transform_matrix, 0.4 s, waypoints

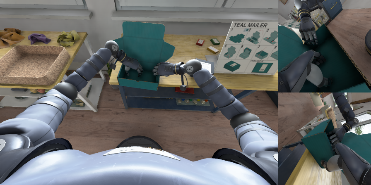R 568 -106 787, 51 12 -85, 3 99 15, 10, tips 15 42 123, 21 68 124, 4 66 124, -13 65 121, -27 68 109. L 578 64 768, 8 -1 -100, 4 100 -1, 60, tips 15 -8 124, 21 -82 125, 4 -84 125, -13 -85 122, -27 -87 109. Base. Head 3 59. Camera 115 2 1289, 52 3 -85, 5 -100 0
right matrix: -0.860 0.026 0.510 0.568 0.098 0.988 0.116 -0.106 -0.501 0.150 -0.852 0.787; gripper: 0.010; thumb: 0.015 0.042 0.123; index: 0.021 0.068 0.124; middle: 0.004 0.066 0.124; ring: -0.013 0.065 0.121; little: -0.027 0.068 0.109
left matrix: -0.996 0.035 0.079 0.578 0.034 0.999 -0.014 0.064 -0.079 -0.011 -0.997 0.768; gripper: 0.060; thumb: 0.015 -0.008 0.124; index: 0.021 -0.082 0.125; middle: 0.004 -0.084 0.125; ring: -0.013 -0.085 0.122; little: -0.027 -0.087 0.109
base: 0.000 0.000 0.000
head: 0.054 1.023

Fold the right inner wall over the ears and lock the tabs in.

right matrix: -0.845 0.146 0.514 0.569 0.100 0.988 -0.116 -0.103 -0.525 -0.047 -0.850 0.770; gripper: 0.000; thumb: 0.015 0.046 0.122; index: 0.021 0.070 0.124; middle: 0.004 0.068 0.125; ring: -0.012 0.066 0.121
left matrix: -0.997 0.038 0.068 0.577 0.037 0.999 -0.023 0.066 -0.069 -0.021 -0.997 0.752; gripper: 0.058; thumb: 0.015 -0.010 0.125; index: 0.021 -0.084 0.126
